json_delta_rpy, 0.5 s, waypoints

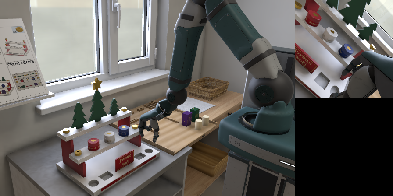R 106 -416 920, 0 0 -100, 7 -100 0, 32, tips 16 14 124, 15 79 126, 7 44 75. Base. Camera 794 225 1439, -68 -65 -35, -70 72 3

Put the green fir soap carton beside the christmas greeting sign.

{"arm": {"position": {"x": -1.0, "y": 0.0, "z": 0.2}, "rotation": {"roll": 0.0, "pitch": -0.2, "yaw": 0.1}, "thumb": {"thumb_x": 0.1, "thumb_y": 0.0, "thumb_z": 0.0}, "index": {"index_x": 0.0, "index_y": 0.1, "index_z": 0.0}, "middle": {"middle_x": 0.0, "middle_y": 0.0, "middle_z": 0.1}}, "base": {"forward": -133.4, "left": 0.0, "turn_left": 0.0}}
